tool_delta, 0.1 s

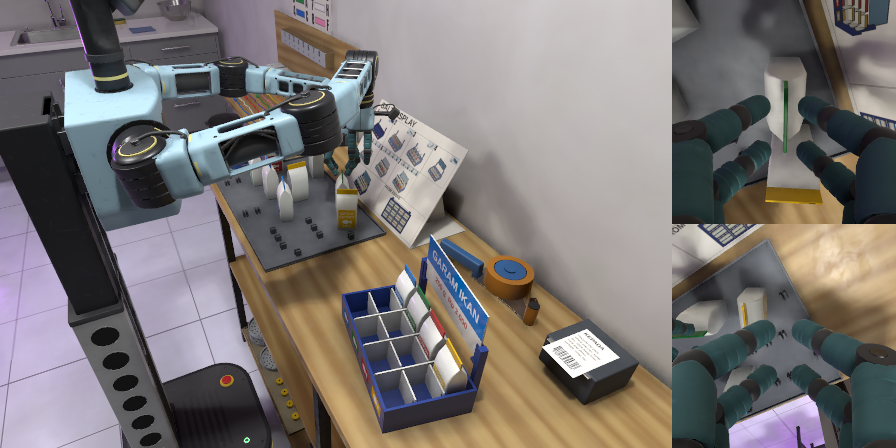R 53 508 1016, 0 100 0, -5 0 -100, 10, tips 18 -13 131, 19 13 131, -19 13 131, -19 -13 131. L 11 619 1165, 0 100 0, 100 0 3, 18, tips 19 17 131, 19 -17 131, -19 -17 131, -19 17 131. Base. Camera 768, -1 57 82, 100 1 0

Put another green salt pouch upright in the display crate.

R500500500500500500501t500500500i500500500m500500500r500500500 L501500511500501499500t500500500i500500500m500500500r500500500 B500500500
